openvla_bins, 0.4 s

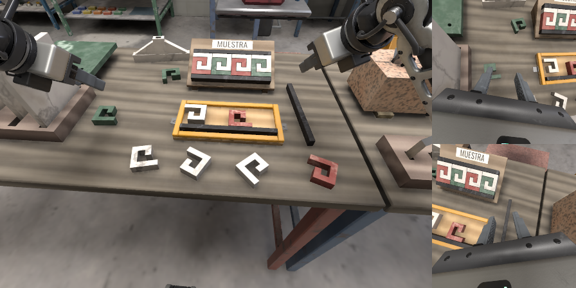R 213 -175 451, -11 -2 99, 92 -38 9, 37. L -265 -128 428, 21 6 98, 94 25 -21, 48. Base. Camera 379, 0 -65 -76

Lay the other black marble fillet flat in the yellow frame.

133 128 148 107 145 181 86 128 128 129 127 128 128 111 128 128 128
